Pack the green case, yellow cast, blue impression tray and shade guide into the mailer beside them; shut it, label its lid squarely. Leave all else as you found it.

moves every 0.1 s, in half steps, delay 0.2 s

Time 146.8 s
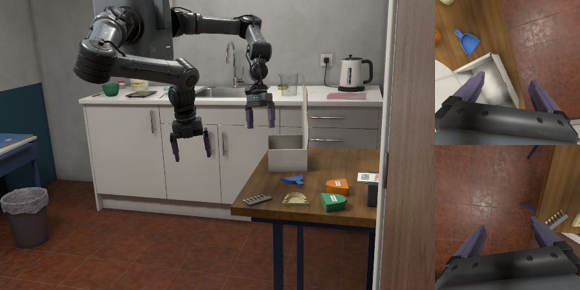C516 R474612592510599510599490500094e419525533 L537607662501597477426516566094e535513746

hold
R500496500 L500496500
R500484500e500484500 L500484500e500484500
R500468500e500466500 L500468500e500468500
R502454499e500456500 L502454499e500456500
R500446500e500454500 L500448500e501452502
R500450500e500454500 L498450501e501452502
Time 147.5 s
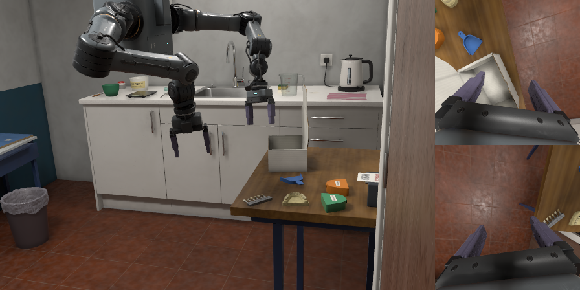C516 R474607592510599510599490500094e419521533 L537602662501597477426516566094e535509746

R500456500e500456500 L500454500e500456500
R500458500e500458500 L500458500e500458500
R500458500e500458500 L500458500e500458500
R500460500e500458500 L500460500e500458500
R500464500e500458500 L500464500e499460498
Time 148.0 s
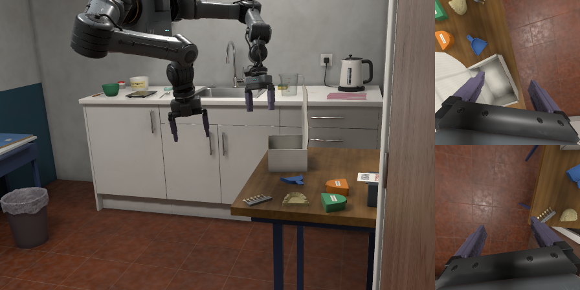C516 R475594592510599510599490500094e419509533 L537589662501597477426516566094e535496747

R500474500e500466500 L500474500e499468498
Le500482500
R498498501
hold
hold
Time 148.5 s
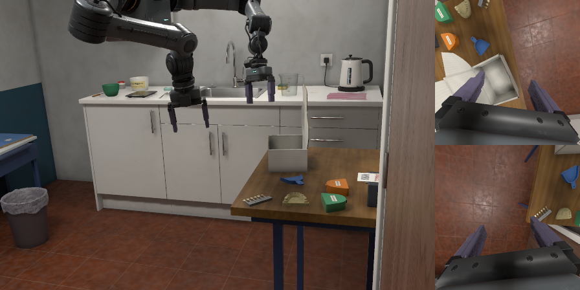C516 R475587592510599510600490500094e420500533 L537582662501597477426516566094e535487746

hold
R519508488503518492500 L506488504494490501500
R539520476506536486500 L513478509488478504500
R553526467508550480500 L518470513485468505500
R563528461514562475500 L523462515479462506500
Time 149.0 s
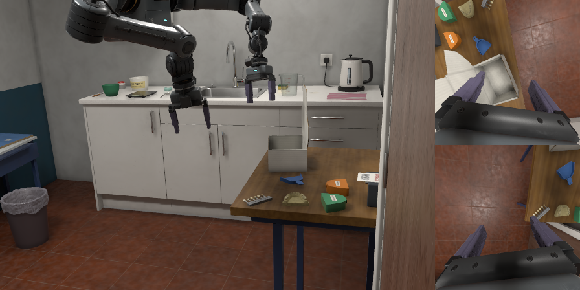C516 R477589590515598510599486491094e418499533 L538580662502597474423518561094e534487748

R575528449523574470500 L528452519473454509500
R582528440530582467500 L531444522471450513500
R586522436537582463500 L534438523468450516500
R582516436541578461500 L531436525467452519500
R569510442543568465500 L528440524470456520500
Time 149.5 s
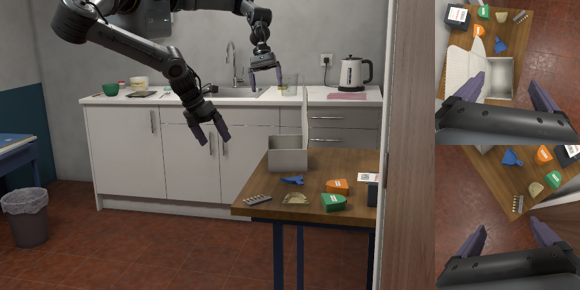C516 R497596577545589510566474430094e410499533 L545567667508589455404519520094e528487767

R558504450543556469500 L526448520473464518500
R546500459537544475500 L520458517479472515500
R534500469528534479500 L514466513484480513500
R519498484516518487500 L508480507490488507500
hold
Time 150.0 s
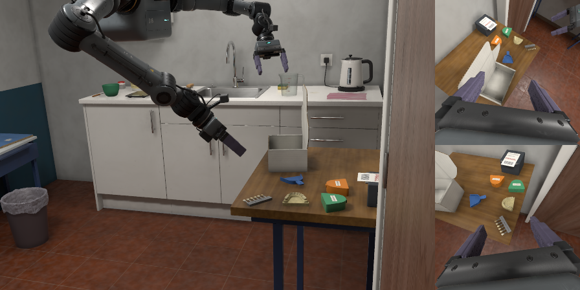C516 R513598564572569507514496401094e407503534 L552553673513577438402503482094e518487785

R501500497
L500500500
hold
B504496497
B512488491
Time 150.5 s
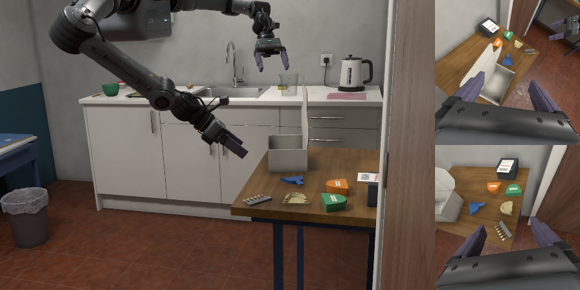C516 R514598562575566507509500400094e407505535 L553552674514576436402500479094e516487787

B521479485
B528471480
B534465475
B538460471
R501498497 B542456469
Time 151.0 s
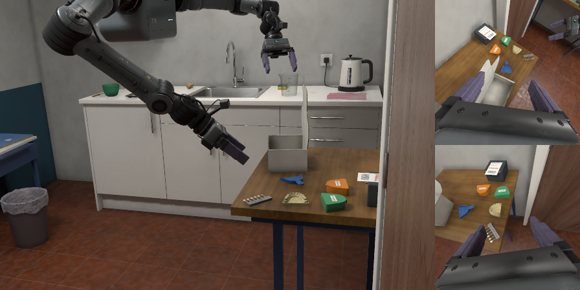C516 R515599545575566503504500400094e407505525 L559552654510576435401500484094e526487773

B544454468
B544454468
B542455468
B539459470
B535463474
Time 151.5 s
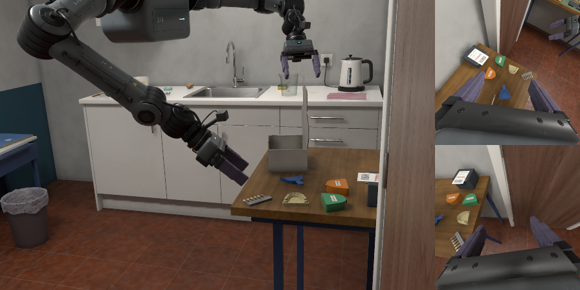C516 R513598504575566494492500400094e403505498 L569552607503576435400500496094e551487730

B529470479
B523477483
B515485489
B507493495
hold
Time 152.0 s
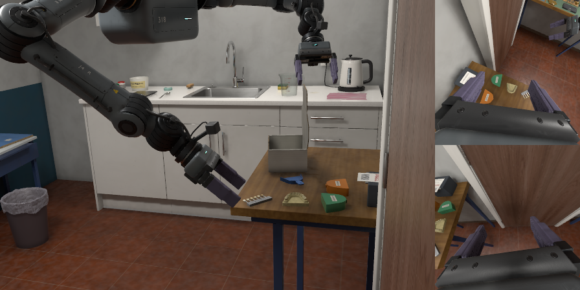C516 R508598475574566488484500401094e397505477 L573552573497576435400500505094e566487694

hold
hold
hold
hold
hold
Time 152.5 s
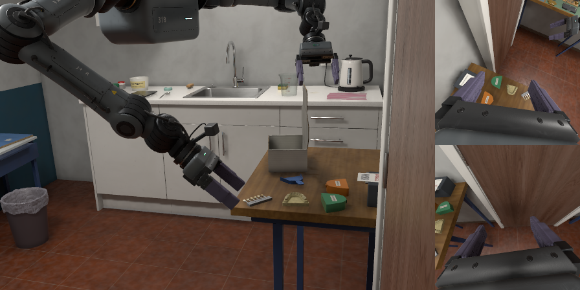C516 R508598474574566487483500401094e397505475 L573552572497576435400500505094e567487691

L505530497500500500494
L510564493
L513588491
L517598489
L517606489500502500500
L518608491
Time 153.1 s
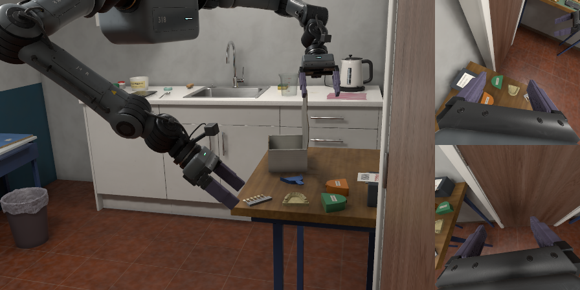C516 R507598474574566487483500401094e397505475 L575563570496576435400500505088e568492688

L520606490
L520606490e501542457
L517608489
L519604488
L513590491
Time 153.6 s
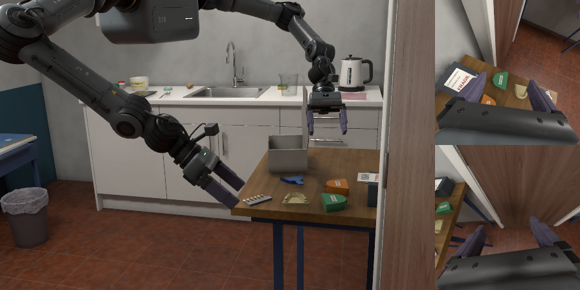C516 R508598474574566487483500401094e397505475 L580593567495576435400500507088e568504678

L512572494
L510540497
L504512498
hold
hold
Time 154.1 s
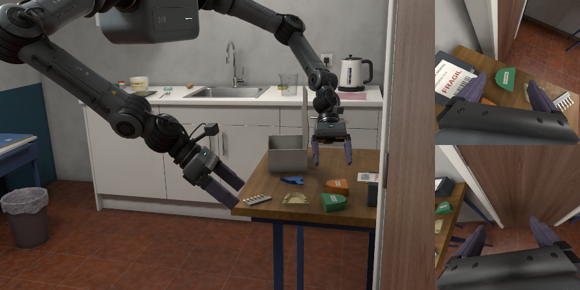C516 R507598474574566487483500401094e397505475 L584614565495576435400500507088e566515667

L498510479
L500520455
L498522443
L499520449
L501512470
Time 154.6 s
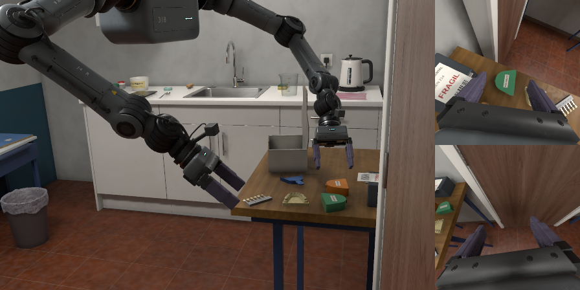C516 R508598474574566487483500401094e397505475 L584616560496576435400500506088e566518662

L500504491
hold
L500500500
L499502498
L499520503
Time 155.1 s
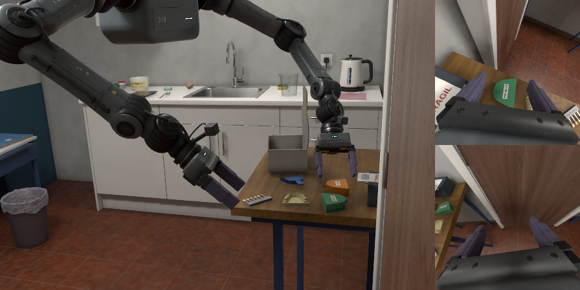C516 R508598474574566487483500401094e397505475 L584619553496576435400500506088e565520655

L499542507
L500562509
L499572507
L498564501
L497550495
